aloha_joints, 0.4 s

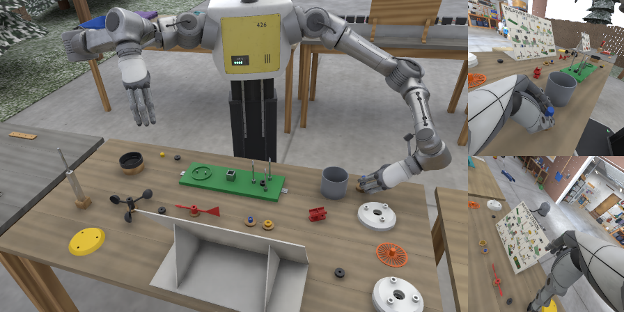R joints 53 82 -30 132 76 -78 49, 566 -299 414, 0 0 -100, 97 26 0, 104, tips 9 -10 133, 25 112 135, 6 113 135, -11 113 131. L joints 21 61 -30 80 122 -76 -35, 484 376 45, -53 -47 -71, -66 75 0, 14, tips 16 -33 135, 25 -64 136, 6 -64 136, -11 -65 131. Torso joints 792. Base. Camera 1393 -18 847, -80 -5 -59, -1 100 -7
[0.373, 1.066, -0.531, 1.396, 2.134, -1.322, -0.613, 0.14, 0.016, -0.033, 0.135, 0.025, -0.064, 0.136, 0.006, -0.064, 0.136, -0.011, -0.065, 0.131, 0.920, 1.432, -0.527, 2.312, 1.335, -1.365, 0.850, 1.00, 0.009, -0.010, 0.133, 0.025, 0.112, 0.135, 0.006, 0.113, 0.135, -0.011, 0.113, 0.131, 0.792, 0.000, 0.000, 0.000]

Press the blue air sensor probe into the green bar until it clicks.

[0.373, 1.066, -0.531, 1.396, 2.134, -1.322, -0.613, 0.00, 0.017, -0.046, 0.131, 0.024, -0.056, 0.133, 0.007, -0.060, 0.134, -0.011, -0.058, 0.131, 0.920, 1.432, -0.527, 2.312, 1.335, -1.365, 0.850, 1.00, 0.009, -0.010, 0.133, 0.025, 0.112, 0.135, 0.007, 0.113, 0.135, -0.011, 0.113, 0.131, 0.792, 0.000, 0.000, 0.000]
